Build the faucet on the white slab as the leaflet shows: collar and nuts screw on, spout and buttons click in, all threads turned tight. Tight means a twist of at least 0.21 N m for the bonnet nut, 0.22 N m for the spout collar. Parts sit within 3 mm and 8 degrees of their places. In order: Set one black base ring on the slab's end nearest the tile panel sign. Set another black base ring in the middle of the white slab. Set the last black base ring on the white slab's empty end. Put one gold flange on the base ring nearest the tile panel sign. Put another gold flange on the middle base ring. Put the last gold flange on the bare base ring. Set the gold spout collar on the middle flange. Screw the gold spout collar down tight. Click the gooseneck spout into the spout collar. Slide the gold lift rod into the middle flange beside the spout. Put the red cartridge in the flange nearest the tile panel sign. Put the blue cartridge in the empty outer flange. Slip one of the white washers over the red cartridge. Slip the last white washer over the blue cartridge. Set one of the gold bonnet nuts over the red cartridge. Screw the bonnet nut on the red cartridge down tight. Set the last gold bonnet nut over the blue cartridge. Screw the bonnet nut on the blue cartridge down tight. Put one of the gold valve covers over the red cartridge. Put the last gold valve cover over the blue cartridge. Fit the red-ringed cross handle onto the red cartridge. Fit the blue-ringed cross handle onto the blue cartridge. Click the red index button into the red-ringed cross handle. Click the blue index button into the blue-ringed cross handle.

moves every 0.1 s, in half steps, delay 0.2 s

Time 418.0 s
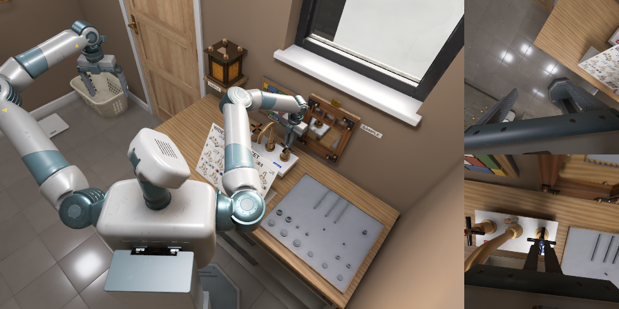C551 R578777491500600500574500433014e508679456 L377696485500600500600500499128e328643418

R502492497
hold
hold
R499492497
hold
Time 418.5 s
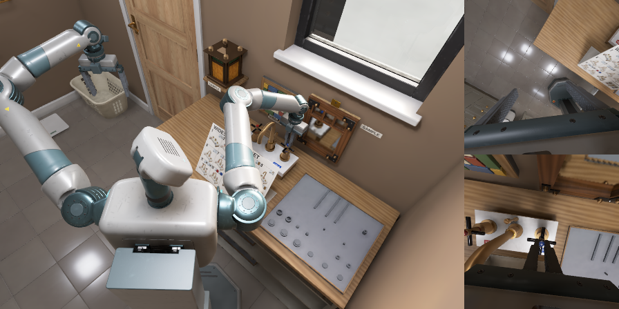C551 R578777491499600500574500433014e507678456 L377696486500600500600500499128e328643418

hold
hold
R502504497
R502508497
hold
hold
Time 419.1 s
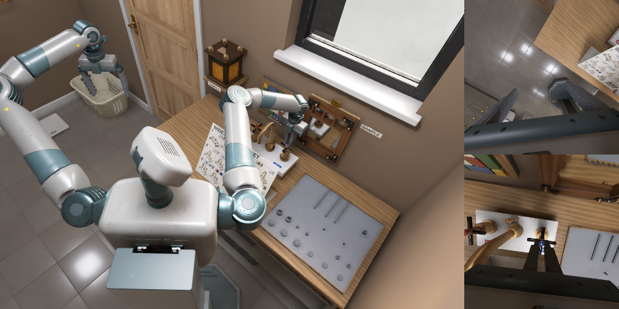C551 R578777491500600500574500433014e507678456 L377696486500600500600500499128e327642418

hold
R501502498
R501502498500500500526
hold
hold
hold
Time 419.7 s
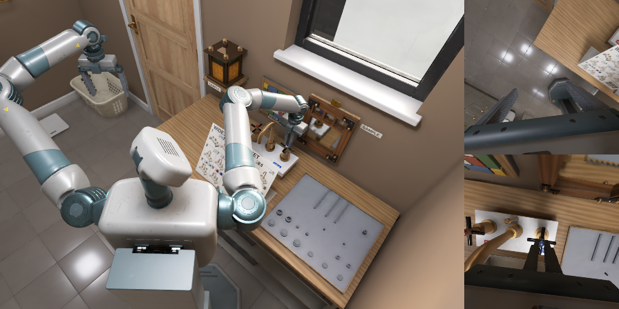C551 R578777491500600500574500433019e507678456 L377696486500600500600500499128e327643418

R500494496e504498500
R499470494e499482497
R495442492e490466494
R487410483e477444488
R477390472e464430482
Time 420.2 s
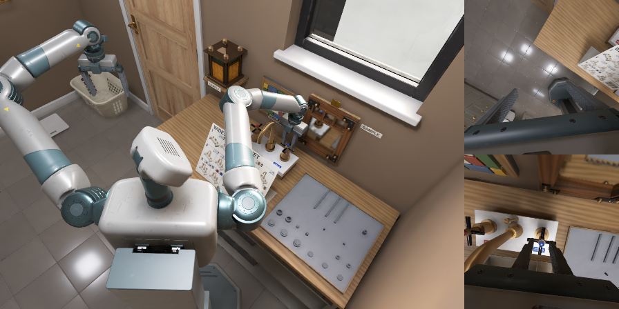C551 R578777491500600500574500433040e507678456 L377696486500600500600500499128e327643418

R473394467e461432480
R475412468
R484444476
hold
hold
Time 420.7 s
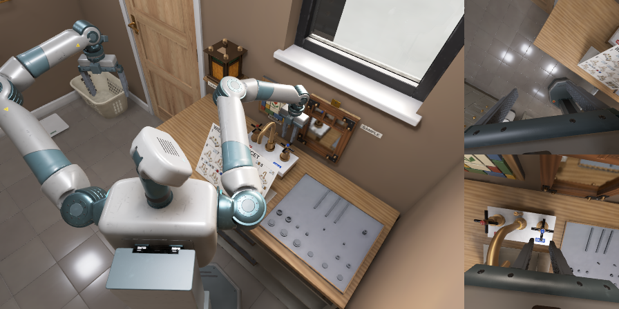C551 R574757486500600501574500433040e499663452 L377696486500600500600500499128e327642418

hold
hold
hold
hold
hold
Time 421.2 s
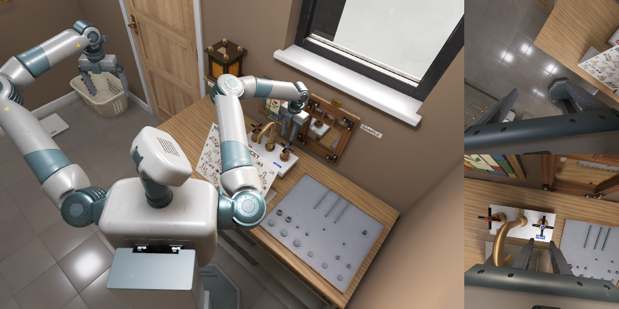C551 R573755485500600500574500433040e499663452 L377696486500600500600500499128e327642418

hold
hold
hold
hold
R501498498
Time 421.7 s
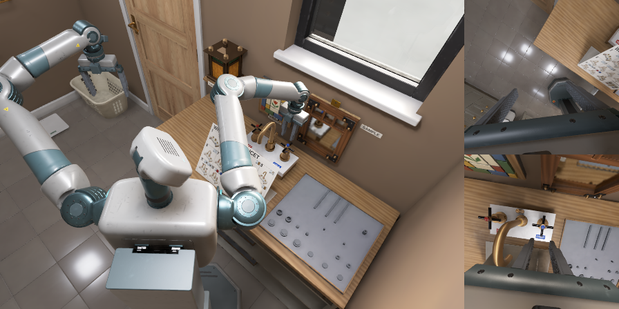C551 R573755485500600500574500433040e499663452 L377696486500600500600500499128e327642418

hold
hold
hold
hold
hold
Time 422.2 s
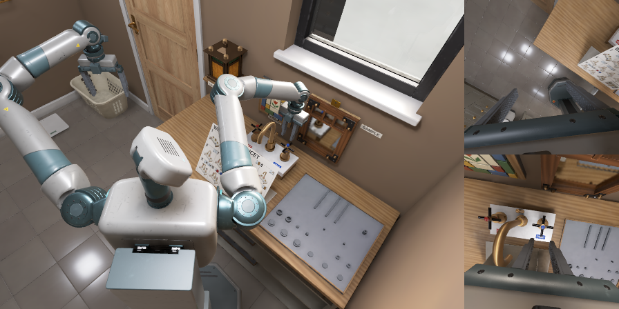C551 R573755485500600500574500433040e499663452 L377696486500600500600500499128e327642418

done
